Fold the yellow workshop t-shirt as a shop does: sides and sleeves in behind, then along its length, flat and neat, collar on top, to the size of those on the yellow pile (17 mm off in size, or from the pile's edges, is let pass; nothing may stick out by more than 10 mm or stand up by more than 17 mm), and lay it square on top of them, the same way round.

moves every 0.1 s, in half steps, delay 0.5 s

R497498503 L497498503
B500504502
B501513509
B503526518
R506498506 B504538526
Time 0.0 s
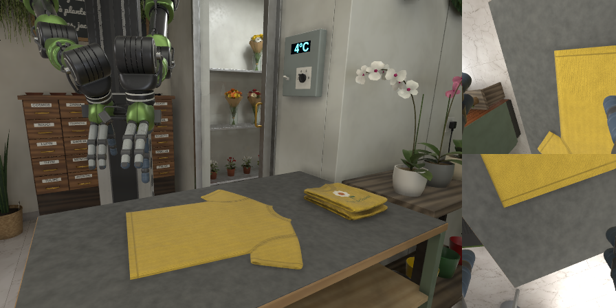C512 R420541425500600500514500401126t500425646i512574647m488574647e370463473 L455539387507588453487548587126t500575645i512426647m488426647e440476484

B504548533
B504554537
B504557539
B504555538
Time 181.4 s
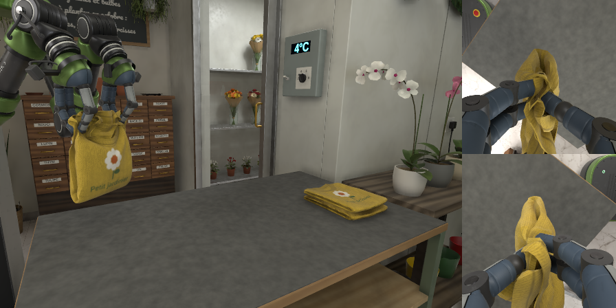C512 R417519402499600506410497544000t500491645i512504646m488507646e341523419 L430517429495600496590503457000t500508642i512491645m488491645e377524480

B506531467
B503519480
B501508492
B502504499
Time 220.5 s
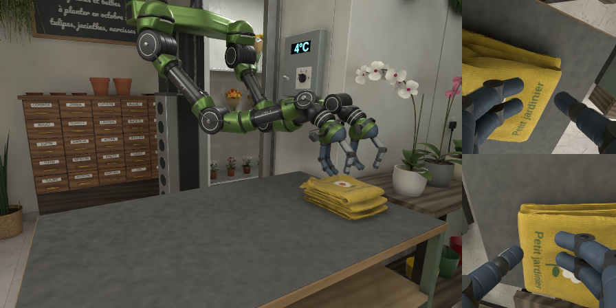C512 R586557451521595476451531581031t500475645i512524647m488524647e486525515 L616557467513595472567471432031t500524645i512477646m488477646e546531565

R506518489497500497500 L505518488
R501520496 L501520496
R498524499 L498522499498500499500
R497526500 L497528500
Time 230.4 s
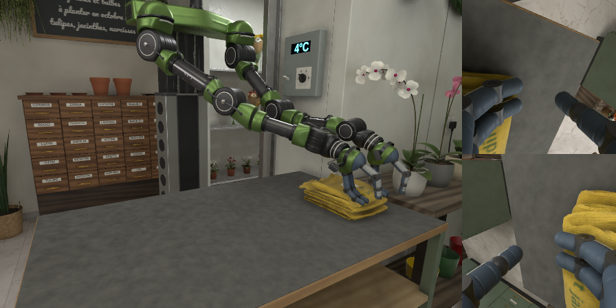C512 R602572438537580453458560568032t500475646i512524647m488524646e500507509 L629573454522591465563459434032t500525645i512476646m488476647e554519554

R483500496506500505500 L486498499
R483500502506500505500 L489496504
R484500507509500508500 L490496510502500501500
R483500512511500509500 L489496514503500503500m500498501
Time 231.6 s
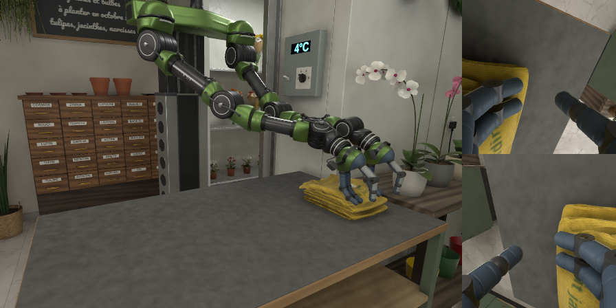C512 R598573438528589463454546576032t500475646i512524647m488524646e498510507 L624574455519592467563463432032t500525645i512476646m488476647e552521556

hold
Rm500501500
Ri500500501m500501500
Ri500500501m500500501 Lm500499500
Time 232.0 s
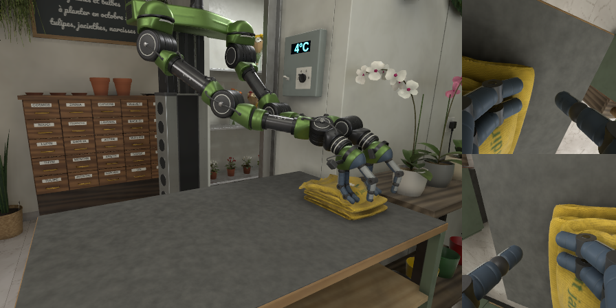C512 R597573439525591468452541578033t500475646i512525647m488525647e498509507 L624573456518593468563464431032t500525645i512476646m488476647e551522556

R493496502i500499500m500499500
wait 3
Ri500501500
Rm500501500
hold
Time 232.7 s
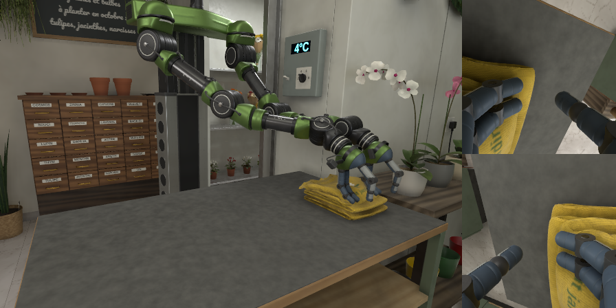C512 R597573439525591468452540578032t500475646i512524647m488524647e498510507 L624573456518593468563464431032t500525645i512476646m488476647e551522556

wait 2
R496498502498500499500i500499500
R497498500i500499500 L499498502
R499498502497500497500i500499500 L500498500
R500496500497500497500i500501500 L501498498
R502496501495500496500i500501500 L504498498m500500499
R503496500495500496500 L504498498
R503496500493500496500 L505498497
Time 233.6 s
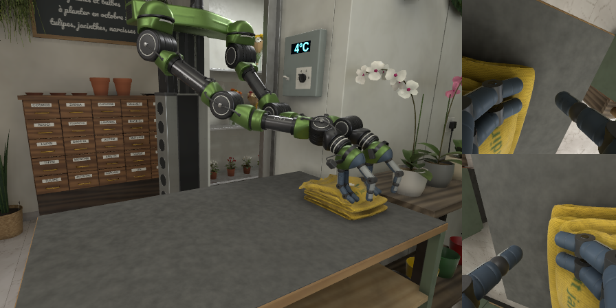C512 R597573439526591468453541578032t500475646i512524647m488524647e497510507 L624573456518593468563464431032t500525645i512476646m488476647e551522557

R503496500493500496500 L505498497
R503496500493500496500 L505498497
R503496500494500495500 L505496497m500500501
R501496498494500495500 L504498498
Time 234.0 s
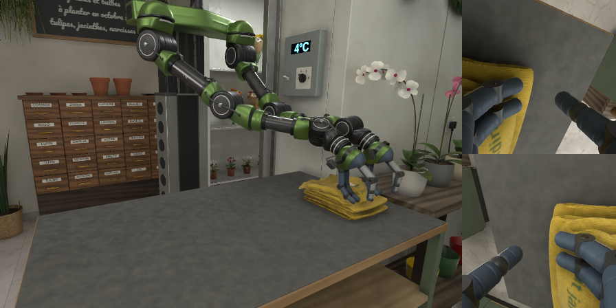C512 R597573439527590466453543577032t500475646i512524647m488524647e497510508 L624573456518593468563464431032t500525645i512476646m488476646e552522556

R501498498m500499500 L504498498
R498498499495500496500
R498496499
L500498500
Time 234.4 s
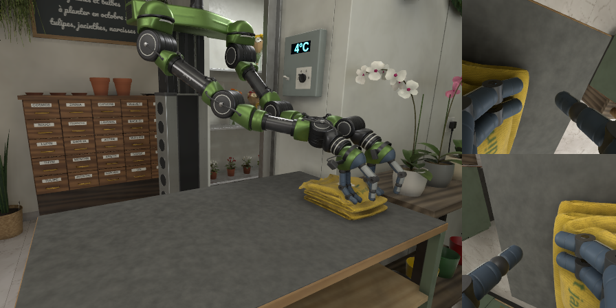C512 R599573439529588463454547575032t500475646i512524647m488525647e498510508 L626574455518593468563464431032t500525645i512476646m488476646e553520555

R496496502
hold
hold
R496494502m500500499 L499494502
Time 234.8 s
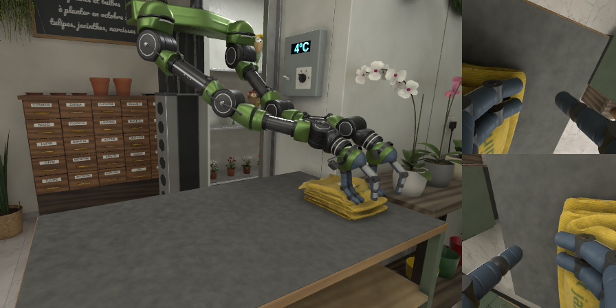C512 R600573438530587461455549574032t500475646i512524647m488524647e499509508 L626574455518593468563464431032t500525645i512476646m488476647e554519554

R496490502i500499500 L499490502
R494482501502500501500 L497480503502500501500
R493472502503500503500m500501501 L496474502
R492462504505500504500i500501500 L495464503500498503500
R492456506506500502500i500501500 L493456505500498503500
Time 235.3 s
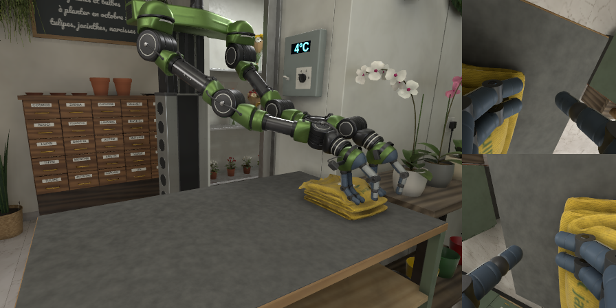C512 R600573438531587460455550574032t500475646i512524647m488524647e499509508 L627574454518593468563464431032t500525645i512476646m488476647e554519554

R490448510507500504500 L491450511502498504500
R485444516507500504500 L489444517503498505500
R478442524509500505500 L484442526503498505500
R472442531511498506500 L479442535503496505500
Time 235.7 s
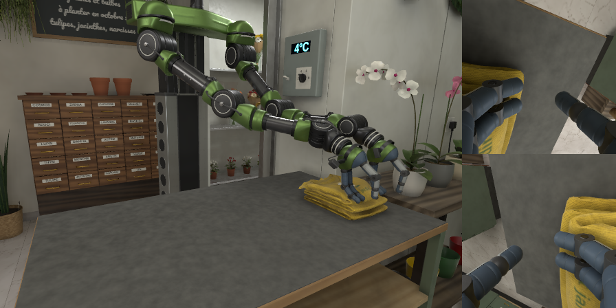C512 R600571438530587461455549574032t500475646i512523647m488524646e498510508 L627572455518593469563465431032t500525645i512476646m488476647e554519554

R464446541511498506500 L473446545503496505500
R458450548512498507500 L468450554504496508500
R452458559513500506500 L462458565504496508500
R446464567513500506500 L458464574504496508500
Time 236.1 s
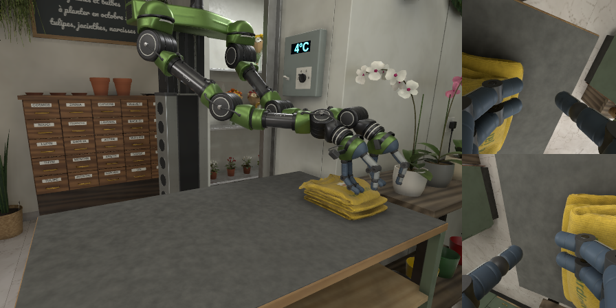C512 R599564439528589464454546576032t500475646i512524647m488524647e496513509 L626565456517594469565466432032t500525645i512476646m488476647e553520555

R439472574513500506500 L452472584505496507500
R433480582512500507500 L447478591505496507500
R429486587511500506500 L446486595505498507500
R429494587511500506500 L444492597502498507500
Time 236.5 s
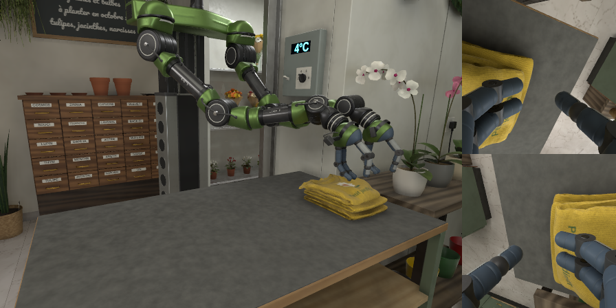C512 R594556444526592469452540578032t500475646i512524647m488524647e492518511 L623557462514595471567469432032t500525645i512476646m488476647e551524558

R433498582509500505500 L448498592502498507500
R438502576509500505500 L452502584503498505500
R447504565506500505500 L457504571503498505500
R456506554506500505500 L465504559
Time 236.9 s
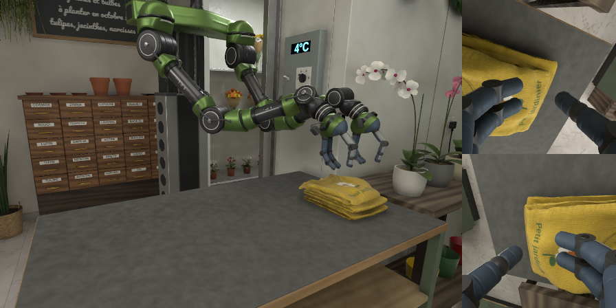C512 R585551455523594475451533581032t500475646i512524647m488524647e486526516 L616552474511596473570473433032t500525645i512476646m488476647e547531566

R467504540 L475502544
R476502527 L482502532
R485502516
hold
